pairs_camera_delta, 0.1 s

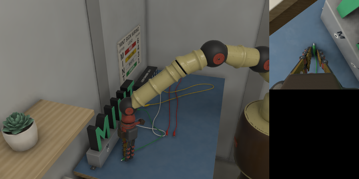R -38 318 1175, -4 88 47, -62 -39 68, 23. Base. Camera 909, -4 -85 -52

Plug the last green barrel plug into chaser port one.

position x=+0 y=+4 z=+2 rotation rx=+0.0 ry=-0.1 rz=+0.0 | base forward=+0 left=+0 turn_left=+0.0
